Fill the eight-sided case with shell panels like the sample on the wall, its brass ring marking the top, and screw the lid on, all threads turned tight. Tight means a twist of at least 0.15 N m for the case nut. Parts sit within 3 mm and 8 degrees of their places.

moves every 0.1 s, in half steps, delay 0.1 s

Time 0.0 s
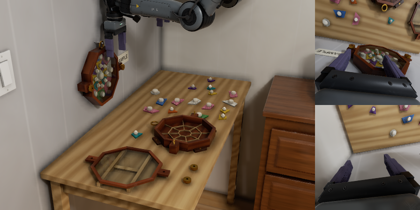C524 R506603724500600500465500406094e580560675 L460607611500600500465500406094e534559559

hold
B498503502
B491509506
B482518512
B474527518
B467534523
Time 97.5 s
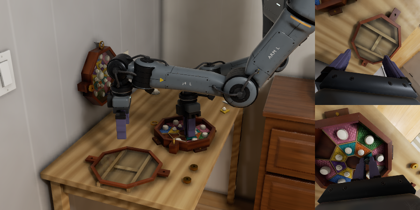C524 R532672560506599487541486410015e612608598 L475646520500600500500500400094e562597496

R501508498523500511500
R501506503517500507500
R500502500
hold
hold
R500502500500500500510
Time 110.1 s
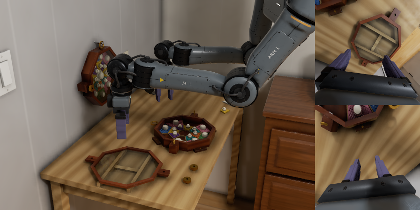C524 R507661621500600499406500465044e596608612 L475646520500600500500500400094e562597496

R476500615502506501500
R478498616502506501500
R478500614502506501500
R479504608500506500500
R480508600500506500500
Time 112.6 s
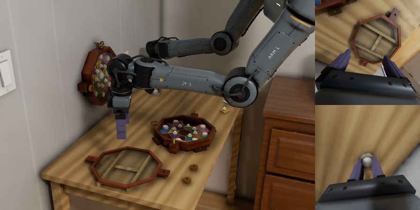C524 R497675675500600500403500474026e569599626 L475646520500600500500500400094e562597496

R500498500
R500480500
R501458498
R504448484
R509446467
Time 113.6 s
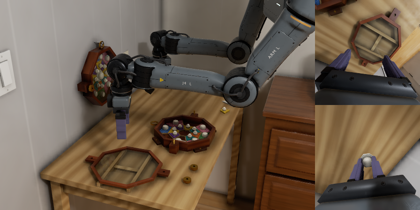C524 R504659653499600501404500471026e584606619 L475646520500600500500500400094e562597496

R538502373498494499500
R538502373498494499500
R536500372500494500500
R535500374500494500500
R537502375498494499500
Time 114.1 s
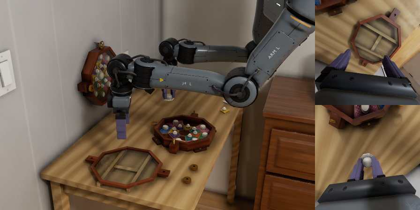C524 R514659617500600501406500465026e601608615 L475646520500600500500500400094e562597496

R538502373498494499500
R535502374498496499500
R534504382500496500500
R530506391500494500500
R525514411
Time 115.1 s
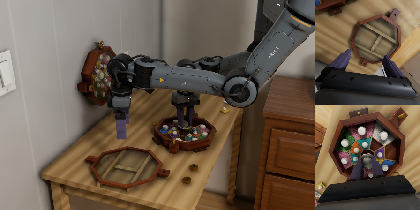C524 R528666569501600500409501458026e604608613 L475646520500600500500500400094e562597496

hold
hold
R499512497494500515500
R497524497488500525500
R503526499492500516500
R502520501
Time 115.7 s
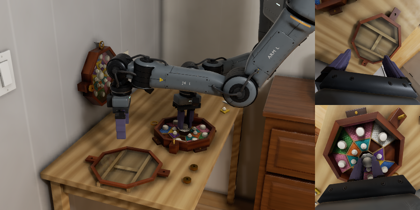C524 R528669569491599495410490458026e612608610 L475646520500600500500500400094e562597496

R499512504502500501500
R503508503503500497500
R502508501505500487500
R498508499508500480500
R498504499506500485500
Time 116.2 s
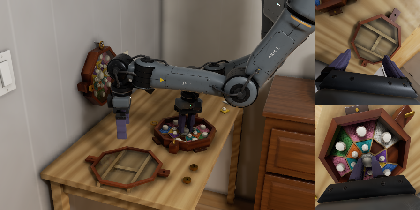C524 R528672569493600497409493458026e611608609 L475646520500600500500500400094e562597496

R500502500502500494500
hold
hold
R500500500500500500510
R500500500500500500508
hold
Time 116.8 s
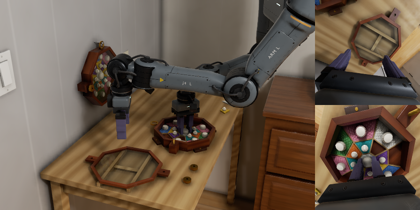C524 R528673569500600500409500458026e606609608 L475646520500600500500500400094e562597496

hold
R500498500
R500490500
R500480500
R500466500
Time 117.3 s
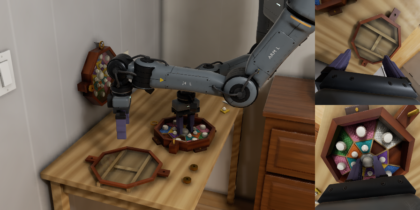C524 R528672569500600500409500458034e606609609 L475646520500600500500500400094e562597496

R500454500
R500456500
R500464500
R500476500
R500486500
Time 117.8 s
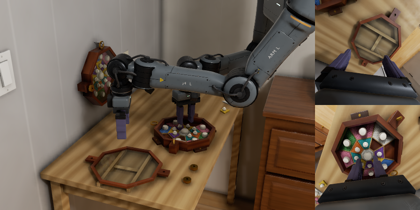C524 R528661569500600500409500458034e603608615 L475646520500600500500500400094e562597496

R500494500
hold
hold
B499501499
B496506496
B490514490
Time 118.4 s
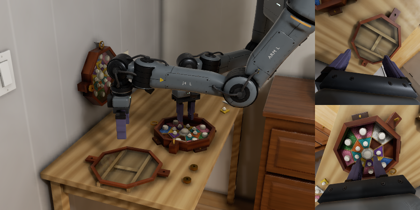C524 R528659569500600500409500458034e603608615 L475646520500600500500500400094e562597496

B484525483
B478535476
B473542471
B469547467
B467551464
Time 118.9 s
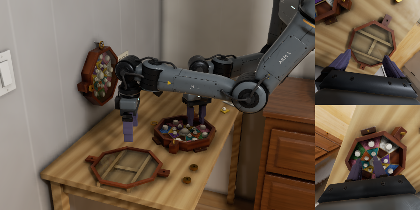C524 R539659560500600500406500465034e617608601 L483646515500600500492500400094e568597485

B466553463
B467552464
B469548466
B473543470
B477536474
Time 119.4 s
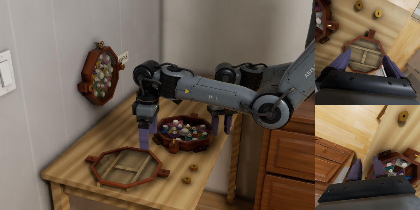C524 R560660540500600499402500478034e642608570 L497646503500600500479500402094e577597462

B482528480
B488518487
B494508494
hold
hold
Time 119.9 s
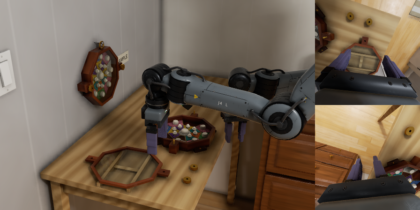C524 R568660530500600500401500485034e652608555 L503646498500600500472500404094e580597451

hold
hold
hold
hold
R503500514500504500506
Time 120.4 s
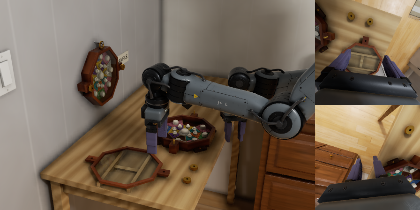C524 R568660531500600500401500485034e652608555 L503646498500600500472500404094e580597452

R505502532500508500500
R509504559500514500500
R511504582500522500500
R516504601500528500500
R518502612502530501500
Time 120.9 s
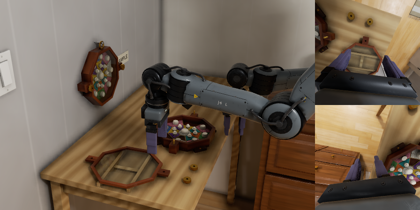C524 R570660546500600499400500499040e656608555 L503646498500600500472500404094e580597452

R517502619502532501500
R517500621500532500500
R517500619501532498500
R517500619503532499500
R517500621502532501500
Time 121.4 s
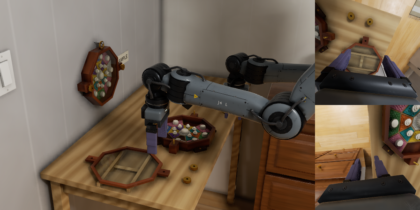C524 R576661582500600500405500533040e658608553 L503646498500600500472500404094e580597451

R517500621500532500500
R517500619501532498500
R517498621503532499500
R517498621502532501500
R517500619502532501500
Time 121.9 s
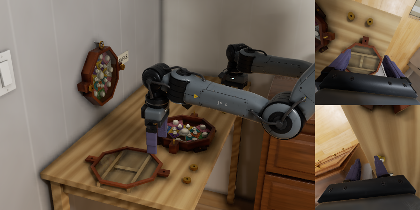C524 R580661613500600499418500558040e649608557 L503646498500600500472500404094e580597451

R515504614503530499500
R514508605501528498500
R511512586500522500500
R509514564502516501500
R506516539503510499500
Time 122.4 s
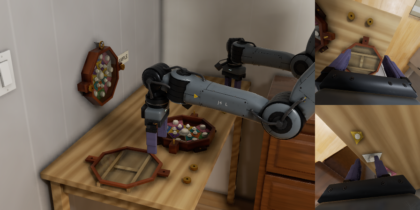C524 R584663641500600499436501577040e635604569 L503646498500600500472500404094e580597451

R502516522503506499500
R501510509
hold
R500502500
hold
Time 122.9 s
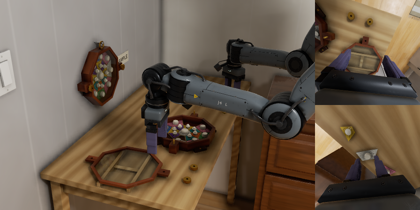C524 R585666645500600500439500579040e631603572 L503646498500600500472500404094e580597451

R500502500
R500520500
R498538499
R498542499
R500534500499500502460
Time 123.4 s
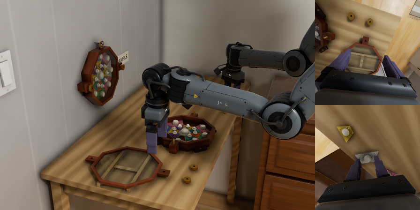C524 R585672645500600500439500579040e628602571 L503646498500600500472500404094e580597451

R500520500
R500506500
hold
hold
hold
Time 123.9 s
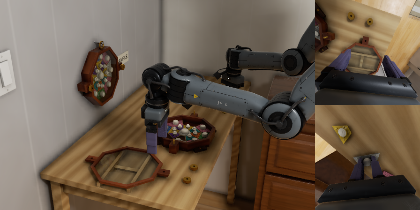C524 R585675645500600500439500579021e627602570 L503646498500600500472500404094e580597451

R500496500
R500478500
R500460500
R496448494501490498500
R488446487500474500500
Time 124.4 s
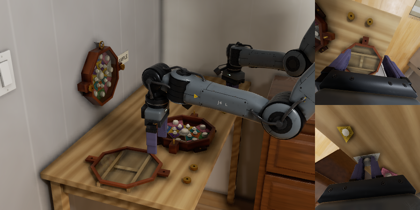C524 R584667644500600500436500577021e630603571 L503646498500600500472500404094e580597452

R477454476500452500500
R467464463498434499500
R461480452498418499500
R456494448499406502500
R453502445499400502500
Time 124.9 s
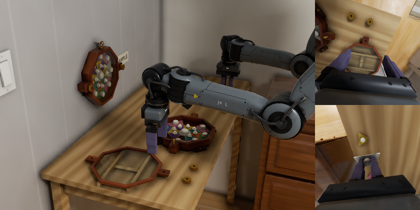C524 R576659635500600500404500529021e635604569 L503646498500600500472500404094e580597452

R452500447500400500500
R452500447500402500500
R454500447500402500500
R453500445499400502500
R452500447497400501500
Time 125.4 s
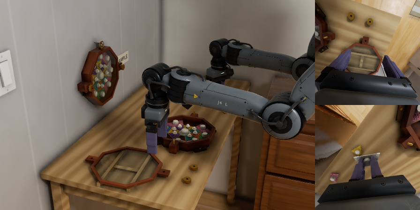C524 R562659618500600500429500429021e633605562 L503646498500600500472500404094e580597451

R452500447500402500500
R452498447500402500500
R453500445498400499500
R453500445498402499500
R452500447499402502500
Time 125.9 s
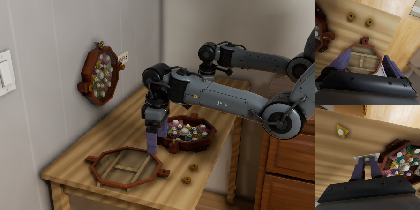C524 R548659603501600500518500402021e627604560 L503646498500600500472500404094e580597451

R454500447499402502500
R456502448500406500500
R458506453500414500500
R467514463498430499500
R475522471498446499500
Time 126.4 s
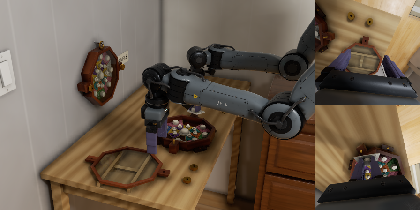C524 R538660590500600500583500444021e621602561 L503646498500600500472500404094e580597451

R484526481499466502500
R493526491499482502500
R499516497
hold
hold
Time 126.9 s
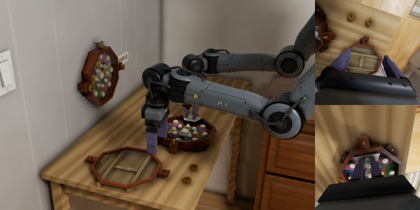C524 R535666587500600500594500465021e618600564 L503646498500600500472500404094e580597451

R500500500
R500504500
R500514504500498500500
R502524507
R502524507
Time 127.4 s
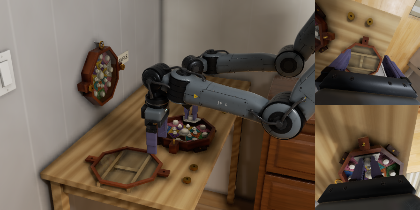C524 R535668587500600500594500466021e618600565 L503646498500600500472500404094e580597451

R501520503
R502516501
R500514500
hold
hold
